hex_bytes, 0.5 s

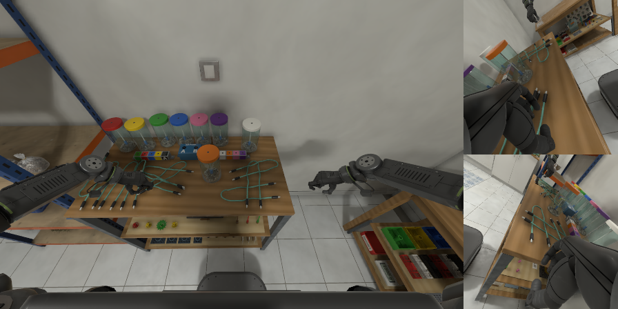R 356 581 307, -4 99 -9, -94 0 34, 15, tips 14 20 90, 14 59 91, 5 36 63, -8 34 56, -18 33 50. L -363 581 305, 3 100 -9, -94 0 -35, 15, tips 14 -20 90, 14 -59 91, 6 -36 62, -8 -34 55, -18 -33 50. Base. Head 0 49. Camera 672, 0 75 66, 100 0 0

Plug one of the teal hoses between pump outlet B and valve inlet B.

7FC7FA803800800800CE78008008008008008008008008008008008008008008008027F67FC800800800D03800800800800800800800800800800800800800800800B9E511ADC800800
